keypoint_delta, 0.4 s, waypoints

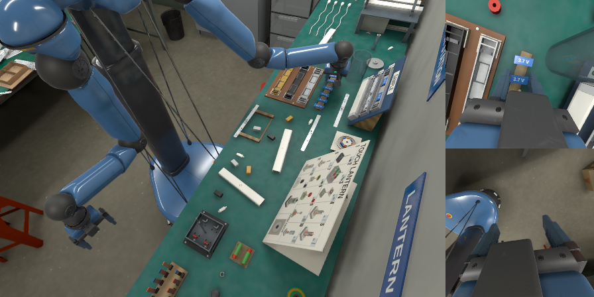R -524 840 240, -2 100 -5, -61 -5 -79, 94. L 408 876 923, 13 93 35, 93 0 -36, 40. Base. Camera 908, -10 83 55, 99 12 0

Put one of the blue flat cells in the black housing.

R500500500 L463471519510499473543499497 B500500500
